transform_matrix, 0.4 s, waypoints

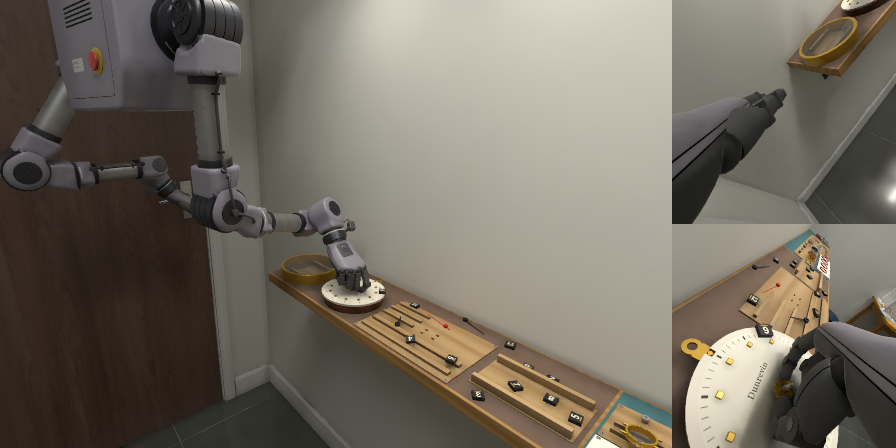R 330 -353 21, 2 0 -100, -31 -95 -1, 9, tips 15 29 107, 22 60 109, 5 45 65, -12 42 58, -28 40 52. L 241 239 108, 1 0 -100, -82 57 -1, 29, tips 56 -104 75, 30 -143 96, 5 -153 102, -20 -145 97, -44 -123 85. Base. Camera -418 -856 466, 77 58 -28, 60 -80 0
right matrix: 0.949 -0.314 0.017 0.330 -0.314 -0.949 0.004 -0.353 0.015 -0.009 -1.000 0.021; gripper: 0.009; thumb: 0.015 0.029 0.107; index: 0.022 0.060 0.109; middle: 0.005 0.045 0.065; ring: -0.012 0.042 0.058; little: -0.028 0.040 0.052
left matrix: -0.568 -0.823 0.006 0.241 -0.823 0.568 -0.001 0.239 -0.002 -0.005 -1.000 0.108; gripper: 0.029; thumb: 0.056 -0.104 0.075; index: 0.030 -0.143 0.096; middle: 0.005 -0.153 0.102; ring: -0.020 -0.145 0.097; little: -0.044 -0.123 0.085
base: 0.000 0.000 0.000

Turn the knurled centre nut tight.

right matrix: 0.636 -0.772 0.000 0.328 -0.772 -0.636 0.001 -0.349 -0.001 -0.001 -1.000 0.019; gripper: 0.000; thumb: 0.016 0.031 0.107; index: 0.022 0.057 0.108; middle: 0.005 0.044 0.065; little: -0.027 0.039 0.053
left matrix: -0.568 -0.823 0.005 0.241 -0.823 0.568 -0.002 0.239 -0.001 -0.005 -1.000 0.108; thumb: 0.055 -0.104 0.075; index: 0.030 -0.143 0.097; middle: 0.005 -0.153 0.103
